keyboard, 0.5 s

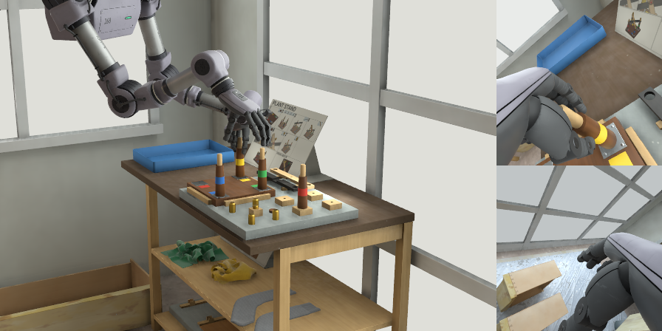R -6 481 2012, 0 100 0, 93 0 -36, 96, tips 15 -12 123, 26 105 124, 5 106 125, -16 106 122, -40 102 103. L -32 708 2787, 1 100 0, 49 -1 -87, 34, tips 15 -22 124, 23 -71 126, 5 -71 125, -11 -40 66, -27 -38 59. Base. Camera 1716, 0 27 96, 100 0 0

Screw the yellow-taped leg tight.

L> x10 thumb 0 -6 0 index 0 5 -1 middle 0 7 0
